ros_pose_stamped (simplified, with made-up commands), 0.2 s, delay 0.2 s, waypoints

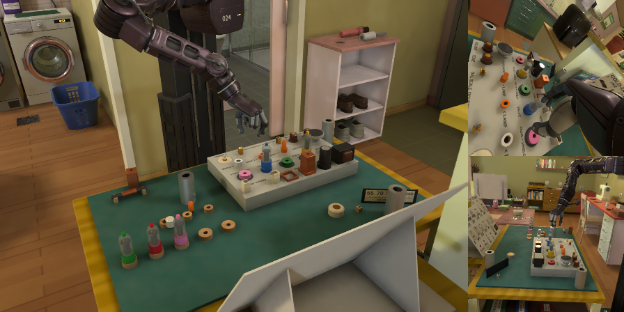R 391 -253 172, 0 0 -100, 93 38 0, 38, tips 12 14 104, 19 64 106, 5 65 105, -8 34 56, -18 32 50. Base. Camera 999 -1020 640, -58 66 -49, 76 64 -4
pose: {position: {x: 0.3906, y: -0.2532, z: 0.1720}, orientation: {x: -0.558, y: -0.830, z: 0.001, w: 0.000}}
gripper: {position: 0.0380}
thumb: {thumb_x: 0.0125, thumb_y: 0.0139, thumb_z: 0.1045}
index: {index_x: 0.0195, index_y: 0.0643, index_z: 0.1057}
middle: {middle_x: 0.0054, middle_y: 0.0648, middle_z: 0.1051}
ring: {ring_x: -0.0081, ring_y: 0.0339, ring_z: 0.0556}
little: {little_x: -0.0178, little_y: 0.0324, little_z: 0.0500}
base: {forward: 0.0000, left: 0.0000, turn_left: 0.000}

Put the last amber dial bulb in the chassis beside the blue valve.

pose: {position: {x: 0.3758, y: -0.3442, z: 0.1720}, orientation: {x: -0.514, y: -0.858, z: 0.000, w: 0.001}}
gripper: {position: 0.0383}
thumb: {thumb_x: 0.0125, thumb_y: 0.0140, thumb_z: 0.1045}
index: {index_x: 0.0194, index_y: 0.0642, index_z: 0.1057}
middle: {middle_x: 0.0057, middle_y: 0.0645, middle_z: 0.1052}
ring: {ring_x: -0.0083, ring_y: 0.0343, ring_z: 0.0545}
little: {little_x: -0.0176, little_y: 0.0323, little_z: 0.0503}
base: {forward: -0.0001, left: -0.0002, turn_left: 0.000}
